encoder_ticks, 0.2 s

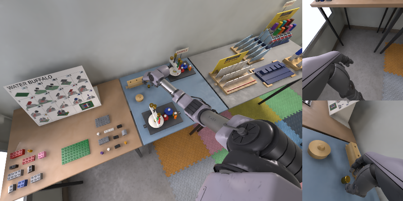R joints 22 29 66 37 -53 -33, 575 -515 42, 5 -17 -99, 97 26 0, 33, tips 15 23 124, 23 71 126, 5 71 125, -11 40 66, -27 38 60. L joints -62 26 133 20 -56 35, 77 287 12, -41 -34 -84, -86 -17 49, 96, tips 15 12 123, 26 -105 124, 5 -106 125, -16 -106 122, -40 -102 103. Torso joints 500. Base. Head -53 60. Camera 200 -53 815, 30 -40 -87, -80 -60 0
2297,2376,2795,2467,1441,1673,33,15,23,124,23,71,126,5,71,125,-11,40,66,-27,38,60,1341,2344,3561,2275,1415,2442,96,15,12,123,26,-105,124,5,-106,125,-16,-106,122,-40,-102,103,500,0,0,2048,1447,2731

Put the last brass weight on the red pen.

2306,2362,2748,2470,1476,1645,33,15,22,124,23,71,126,5,71,125,-11,40,65,-27,38,60,1342,2342,3561,2275,1414,2441,96,15,12,123,26,-105,124,5,-106,125,-16,-106,122,-40,-102,103,500,0,0,2048,1447,2731
